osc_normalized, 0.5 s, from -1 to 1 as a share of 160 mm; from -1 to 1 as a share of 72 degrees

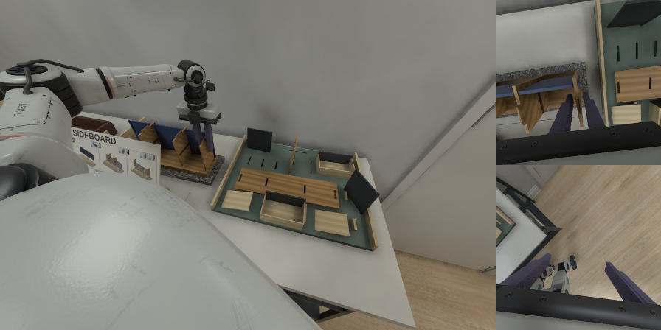R 330 -380 1121, 0 0 -100, -42 -91 0, 128. L 410 532 933, 0 0 -100, 48 -88 0, 24. Base. Head 43 45. Camera 129 55 1364, 52 48 -71, 68 -73 0

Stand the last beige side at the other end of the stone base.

[0.000, 0.000, 0.000, 0.000, 0.000, 0.000, -1.00, 0.000, 0.001, 0.353, 0.000, 0.000, 0.000, 0.62, 0.000, 0.000, 0.000, 0.000, 0.000]
